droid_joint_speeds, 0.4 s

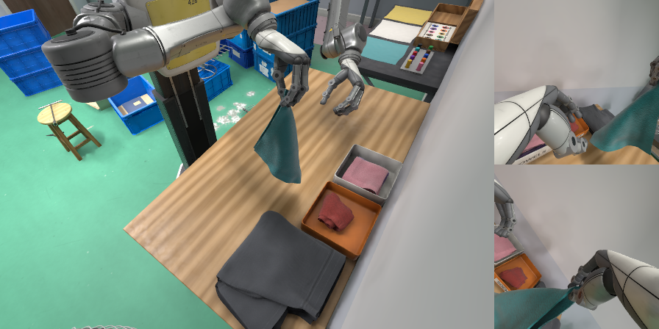R joints 94 43 -76 123 49 -97 73, 632 -34 1237, 28 -34 -90, 93 31 18, 0, tips 18 44 134, 26 58 136, 6 58 134, -11 53 132. L joints 64 79 -86 118 38 -3 110, 623 174 1103, -7 -82 -57, -100 9 0, 38, tips 14 -24 134, 25 -77 136, 6 -78 135, -11 -78 131. Torso joints 804. Base. Camera 955 -396 1601, -51 36 -78, 64 76 -7

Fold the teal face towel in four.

[0.28, -0.20, -0.18, -0.36, 0.50, -0.29, 0.41, 1.00, 0.000, 0.000, 0.000, 0.000, 0.000, 0.000, 0.000, 0.000, 0.000, 0.000, 0.000, 0.000, -0.39, -0.05, 0.44, 0.09, -0.19, -0.23, 0.11, 0.63, 0.000, 0.000, 0.000, 0.000, 0.000, 0.000, 0.000, 0.000, 0.000, 0.000, 0.000, 0.000, 0.000, 0.000, 0.000, 0.000]
